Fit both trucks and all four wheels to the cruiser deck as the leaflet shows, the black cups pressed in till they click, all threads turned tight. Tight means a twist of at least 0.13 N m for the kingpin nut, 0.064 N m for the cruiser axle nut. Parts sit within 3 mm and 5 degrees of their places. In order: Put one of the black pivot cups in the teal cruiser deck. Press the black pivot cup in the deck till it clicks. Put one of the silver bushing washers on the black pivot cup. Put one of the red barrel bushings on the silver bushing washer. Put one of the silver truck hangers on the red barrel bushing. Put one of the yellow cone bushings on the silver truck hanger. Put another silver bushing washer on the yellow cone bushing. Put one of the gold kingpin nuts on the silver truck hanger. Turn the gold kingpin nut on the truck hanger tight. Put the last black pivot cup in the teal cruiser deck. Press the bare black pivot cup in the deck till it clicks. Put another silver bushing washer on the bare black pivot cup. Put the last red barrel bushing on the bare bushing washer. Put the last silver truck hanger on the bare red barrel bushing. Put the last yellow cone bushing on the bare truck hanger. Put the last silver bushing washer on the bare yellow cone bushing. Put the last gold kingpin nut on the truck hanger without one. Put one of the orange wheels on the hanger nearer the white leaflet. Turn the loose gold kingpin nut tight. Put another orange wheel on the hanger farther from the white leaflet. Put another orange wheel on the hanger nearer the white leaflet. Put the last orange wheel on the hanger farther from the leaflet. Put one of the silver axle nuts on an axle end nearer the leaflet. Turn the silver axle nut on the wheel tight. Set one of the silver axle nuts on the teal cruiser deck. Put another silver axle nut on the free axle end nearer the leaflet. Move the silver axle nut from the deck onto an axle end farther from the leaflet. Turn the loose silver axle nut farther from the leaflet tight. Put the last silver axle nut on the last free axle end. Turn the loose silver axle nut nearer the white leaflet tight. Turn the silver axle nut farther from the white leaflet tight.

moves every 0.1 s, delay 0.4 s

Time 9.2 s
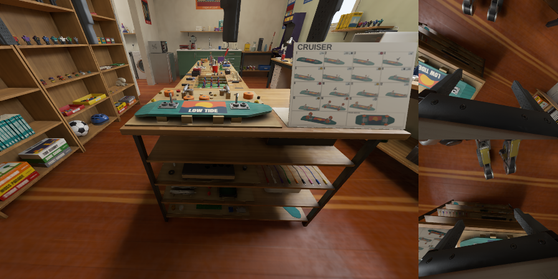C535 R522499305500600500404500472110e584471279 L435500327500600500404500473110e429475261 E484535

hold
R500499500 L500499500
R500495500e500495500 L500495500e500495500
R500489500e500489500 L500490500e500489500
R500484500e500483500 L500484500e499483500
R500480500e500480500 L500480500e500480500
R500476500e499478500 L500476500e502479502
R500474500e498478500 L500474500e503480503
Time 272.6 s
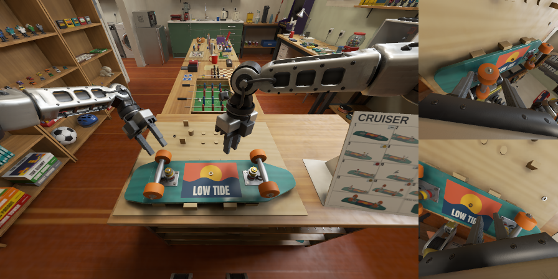C545 R522584328500600491589505544023e586514303 L458592333556567452576436499063e402532296 E500545

R532508516511548474500
R530511515514547473500
R528514514517546472500
R527517513521544472500
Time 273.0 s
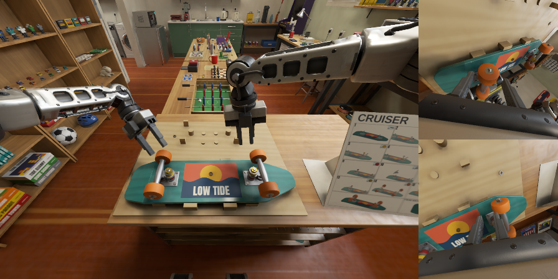C545 R534584334523596485595474481023e580511304 L458592333556567452576436499063e402532296 E500545

R525519513524541472500
R523520512527539471500
R520522510528535472500
R517525509523525478500e481533504
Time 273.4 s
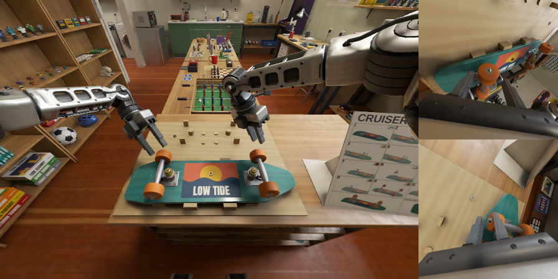C545 R547589340549585479543456421023e571513307 L458592333556567452576436499063e402532296 E500545

R514526507515515486500e492534502
R510523505507507494500e498527500
R506516503e500517500
R502508502501500500500
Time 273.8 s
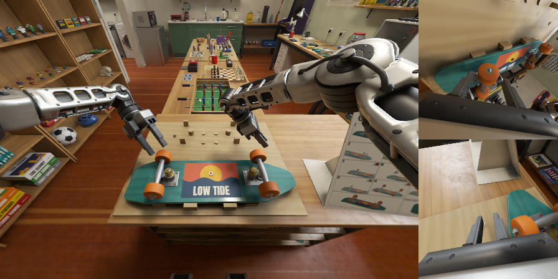C545 R557598345569568477479488403023e559522310 L458592333556567452576436499063e402532296 E500545

hold
hold
R500500500
R500501500
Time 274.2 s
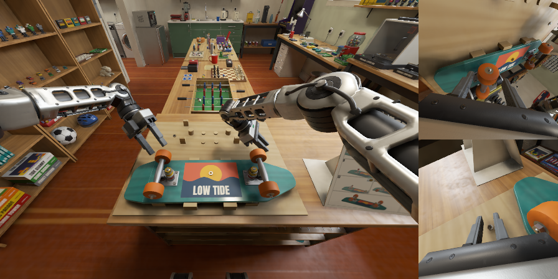C545 R560606347573564476469500405023e557534310 L458592333556567452576436499063e402532296 E500545

R499507500
R498513501
R497514502
R497513501
R498509501e498512498
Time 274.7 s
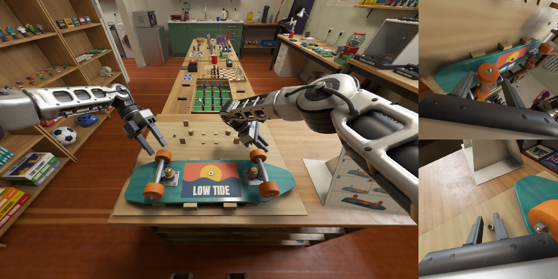C545 R560608347573565476469500405023e556535310 L458592333556567452576436499063e402532296 E500545

R499506500e501510499
R501503500
hold
R500501500
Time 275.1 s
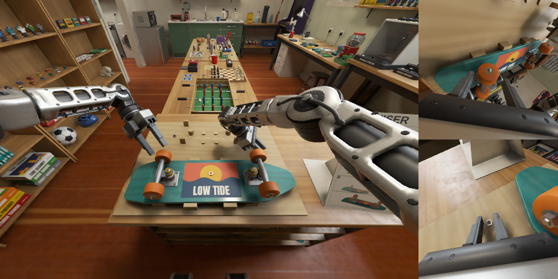C545 R559613348573564476469500405023e554539310 L458592333556567452576436499063e402532296 E500545

R500501500500500500477
hold
hold
hold
hold
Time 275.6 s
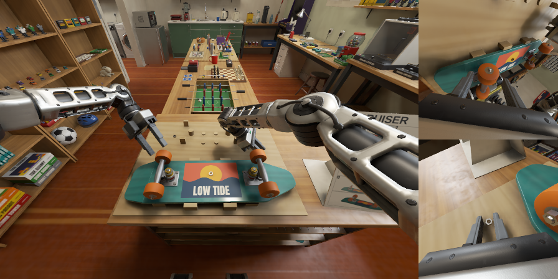C545 R559614348573564476469500405020e554542309 L458592333556567452576436499063e402532296 E500545

hold
R500479500 L504494501509497501460
R500458500 L509487501519493504460
R500446499 L515483499527489506468
R500451499 L521484498531487507500
R500470500 L525486498532487508500
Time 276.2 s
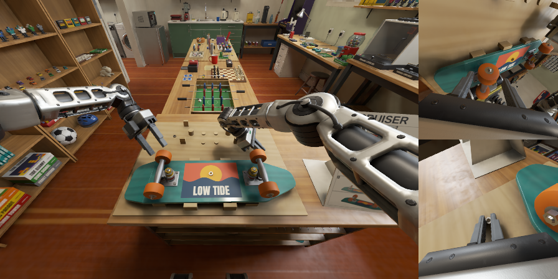C545 R559613348573564476469500405012e555539310 L458592333556568453577436498063e400531294 E500545

R501490500 L526489496531488508500e495467486
L523493495527490507500
L519496495522492506500
L517498495519493506500
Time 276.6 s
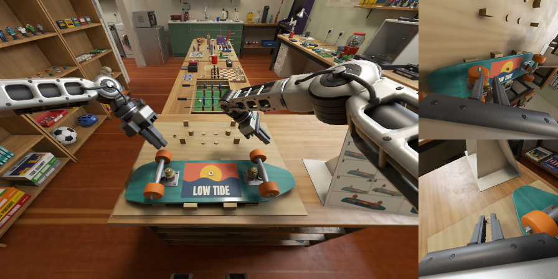C545 R559594348573565477469500405012e560527310 L464586333554583488583445488019e391523285 E500545

L517499495519492507500e511504515
L517500496521491508500e515519523
L518500497523490508500
L520500497526489509500
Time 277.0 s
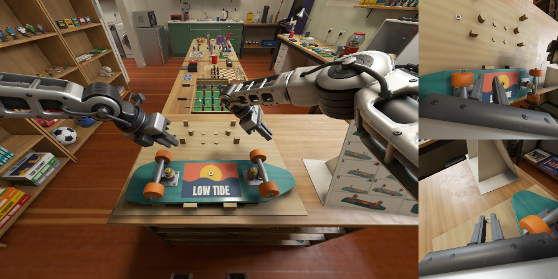C545 R559591348573564476469500405012e561525310 L474583331542585530590461482019e391511282 E500545

L522501495528487510500e569521547
L523503492527487510500e587518543
L524506491524488510500e596515531
L524510489516492507500e586510515
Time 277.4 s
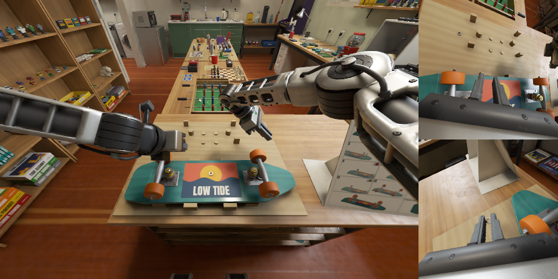C545 R560591348573564477469500405012e561526310 L482583328524573564597481485019e405517296 E500545

L524515488507497503500e565503504
L521520489502499501500e552502498
L520523490e543507496
L515522492e529513496
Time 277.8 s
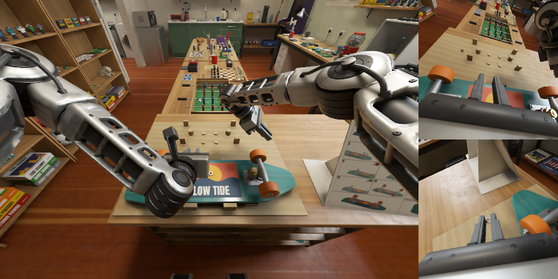C545 R559591348573564476469500405012e561526310 L491585325504550587600497497019e434523309 E500545

L509517495e514513498
L504510498
L502504499
hold
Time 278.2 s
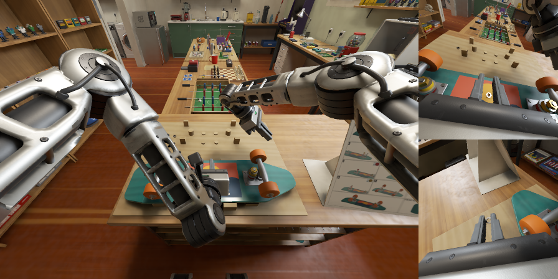C545 R559591348573564476469500405012e561526310 L501593320500543590600499500019e458525309 E500545

hold
L499507501
L499514501
L500515501
